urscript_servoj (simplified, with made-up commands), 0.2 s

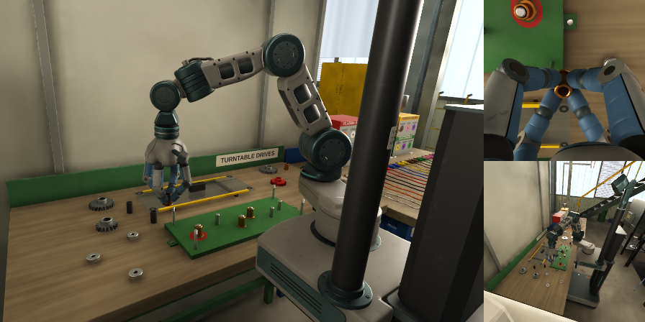R joints 25 -88 25 94 1 61 17, 404 298 113, 2 1 -100, 71 71 2, 14, tips 0 -18 155, 17 0 155, 0 15 155, -17 0 155. Torso joints 586. Base. Camera -292 566 443, 77 -56 -30, -57 -82 6
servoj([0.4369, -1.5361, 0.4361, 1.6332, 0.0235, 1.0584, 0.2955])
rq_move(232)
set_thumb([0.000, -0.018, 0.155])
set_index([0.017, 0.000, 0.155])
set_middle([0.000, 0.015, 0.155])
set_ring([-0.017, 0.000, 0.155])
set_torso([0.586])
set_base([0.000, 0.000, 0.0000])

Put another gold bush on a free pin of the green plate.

servoj([0.5542, -1.6358, 0.3136, 1.8120, 0.0226, 1.0104, 0.2789])
rq_move(255)
set_thumb([0.000, -0.011, 0.152])
set_index([0.004, 0.000, 0.148])
set_middle([0.000, 0.003, 0.148])
set_ring([-0.004, 0.000, 0.148])
set_base([0.000, 0.000, 0.0001])
